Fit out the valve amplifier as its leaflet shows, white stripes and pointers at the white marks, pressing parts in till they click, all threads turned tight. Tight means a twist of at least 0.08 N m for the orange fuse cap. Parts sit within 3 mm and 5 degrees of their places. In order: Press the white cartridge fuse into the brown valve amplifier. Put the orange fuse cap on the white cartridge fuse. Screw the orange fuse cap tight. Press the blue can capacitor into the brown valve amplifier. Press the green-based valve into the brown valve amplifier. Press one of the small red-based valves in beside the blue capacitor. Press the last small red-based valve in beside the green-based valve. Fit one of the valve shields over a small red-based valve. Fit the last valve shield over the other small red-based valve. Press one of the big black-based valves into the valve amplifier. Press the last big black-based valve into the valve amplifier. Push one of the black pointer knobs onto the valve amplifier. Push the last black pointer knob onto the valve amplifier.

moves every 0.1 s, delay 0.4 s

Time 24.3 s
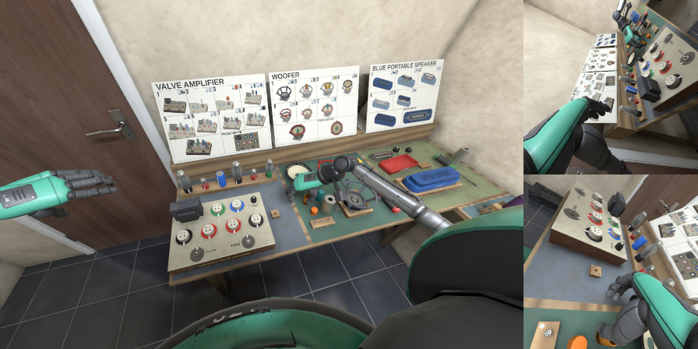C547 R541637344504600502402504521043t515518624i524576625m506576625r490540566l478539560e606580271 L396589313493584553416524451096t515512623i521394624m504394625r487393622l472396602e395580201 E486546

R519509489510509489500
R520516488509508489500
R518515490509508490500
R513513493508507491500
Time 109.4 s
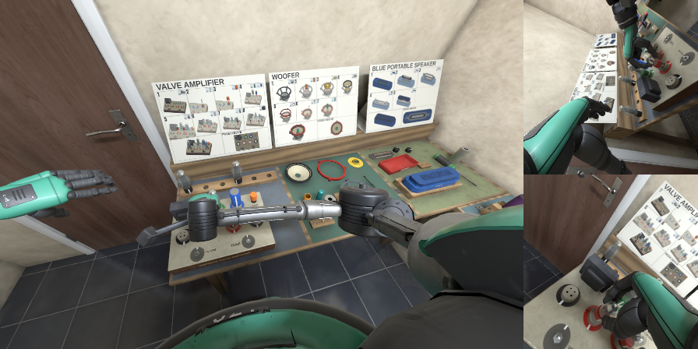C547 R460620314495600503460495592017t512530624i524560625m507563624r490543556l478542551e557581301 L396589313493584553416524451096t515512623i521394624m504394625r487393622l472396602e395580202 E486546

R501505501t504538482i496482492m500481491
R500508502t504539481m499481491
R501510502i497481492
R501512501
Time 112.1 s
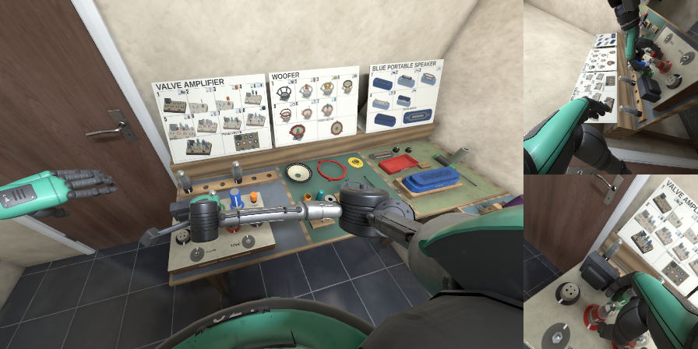C547 R461621314496600502460496592048t515515624i523578626m506578625r490540563l479540558e557581301 L396589313493584553416524451096t515512623i521394624m504394625r487393622l472396602e395580201 E486546

R538464515503497495500
R545473518502498495500e538481507
R549480520502498495500e546481502
R551485521502497495500e550482496
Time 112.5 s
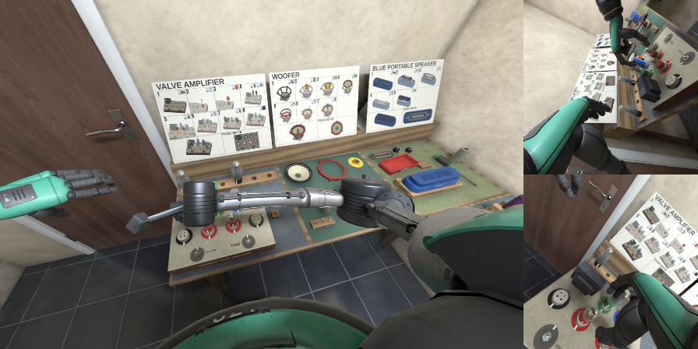C547 R464606315499600504459496591058t515510624i524583625m506583625r490540565l478539559e558576304 L396589313493584553416524451096t515512623i521394624m504394625r487393622l472396602e395580201 E486546

R551489521502497495500e551482491
R552491521503497495500
R552491521503497495500
R552491521502498495500
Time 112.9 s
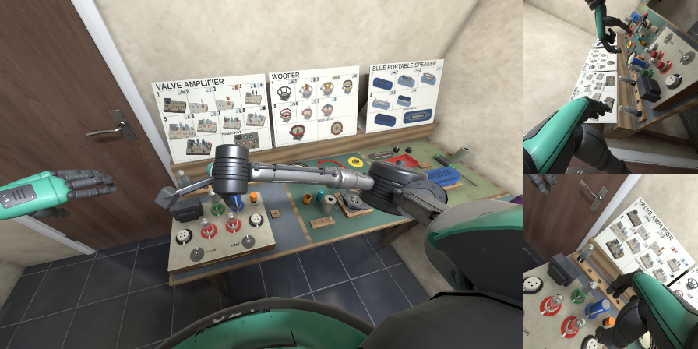C547 R481594322505600508455495589058t515510624i524583625m506583625r490540566l478539559e572569307 L396589313493584553416524451096t515512623i521394624m504394625r487393622l472396602e395580201 E486546

R551491521502498496500
R551491521503497496500
R551491521503497495500
R551490521502498495500
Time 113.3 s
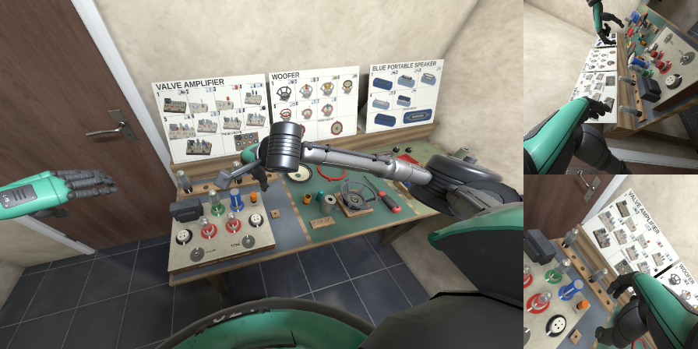C547 R503589331511599512451495587058t515510624i524583625m506583625r490540566l478539559e593561301 L396589313494584553416524451096t515512623i521394624m504394625r487393622l472396602e395580201 E486546

R551489521502498495500
R552489520503498496500
R551489520503497496500
R551489521502497496500
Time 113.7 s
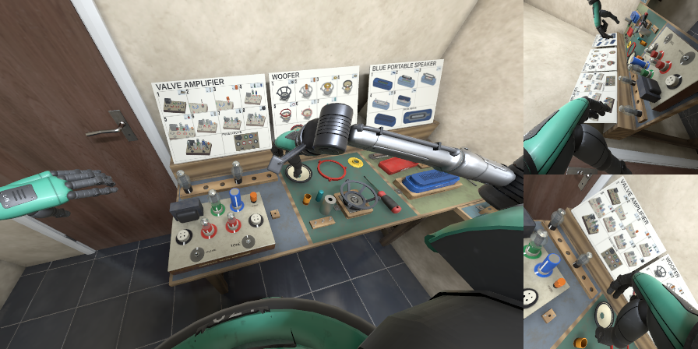C547 R525586340517597516447495585058t515510624i524583625m506583625r490540566l478539559e611550289 L396589313493584553416524451096t515512623i521394624m504394625r487393622l472396602e395580201 E486546

R551489521502497495500
R552490521503498495500
R552490521503498496500
R551491520503498496500e504486480
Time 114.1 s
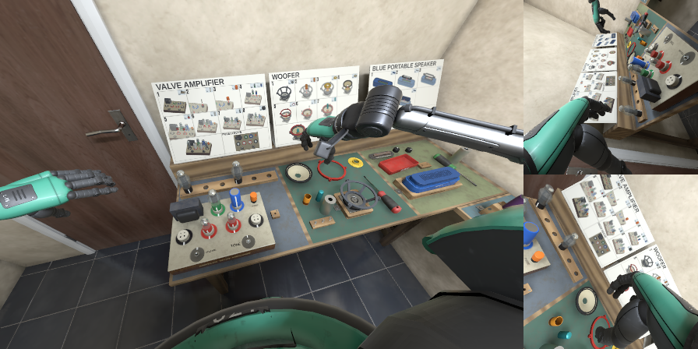C547 R546581348522595520444495583058t515510624i524583625m506583625r490540566l478539559e622537275 L396589313493584553416524451096t515512623i521394624m504394625r487393622l472396602e395580201 E486546

R551491520503497495500e503492484
R551491521503497495500
R552491521502498496500
R552492521502498496500
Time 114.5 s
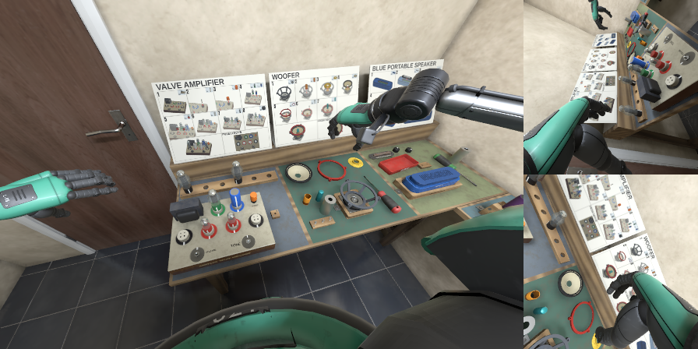C547 R568576357528593525441496580058t515510624i524583625m506583625r490540566l478539559e626527263 L396589313493584553416524451096t515512623i521394624m504394625r487393622l472396602e395580201 E486546

R552492521503497495500
R552494521503497495500
R552495521503497495500
R550496520503498495500
